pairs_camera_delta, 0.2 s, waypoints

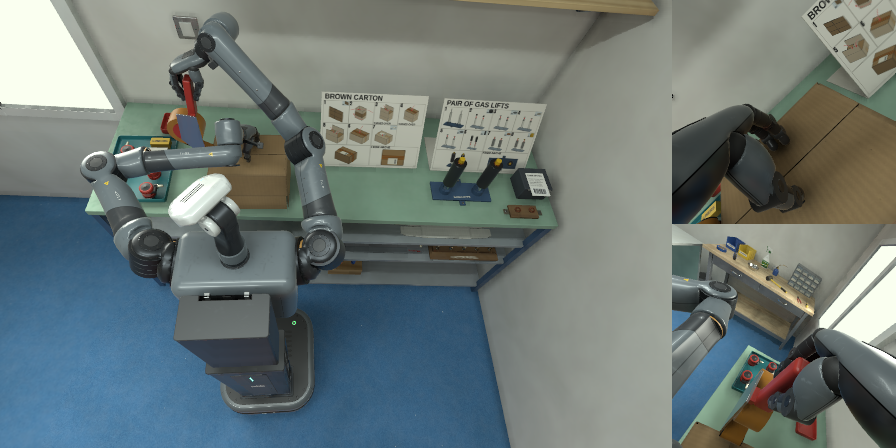R -422 -370 1046, -17 60 78, -99 -11 -12, 16, tips 18 28 124, 25 60 125, 6 61 125, -13 50 119. L -295 -257 1271, -8 49 87, -13 86 -50, 58, tips 16 -9 123, 27 -83 124, 6 -86 124, -16 -86 121. Base. Camera 2044, 8 -50 -86

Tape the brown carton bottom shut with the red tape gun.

R: position x=+17 y=+0 z=+4 rotation rx=+0.1 ry=+1.0 rz=-0.5 grip=-15 thumb thumb_x=+6 thumb_y=+32 thumb_z=-13 index index_x=-2 index_y=-25 index_z=-11 middle middle_x=+0 middle_y=-11 middle_z=-5 ring ring_x=+0 ring_y=-1 ring_z=+0 | L: position x=-2 y=+6 z=+9 rotation rx=+0.0 ry=-0.9 rz=-0.7 grip=+3 thumb thumb_x=+1 thumb_y=+1 thumb_z=+0 index index_x=+0 index_y=-3 index_z=+0 middle middle_x=+0 middle_y=+0 middle_z=+0 ring ring_x=+0 ring_y=+0 ring_z=+0 | base forward=+0 left=+0 turn_left=+0.0
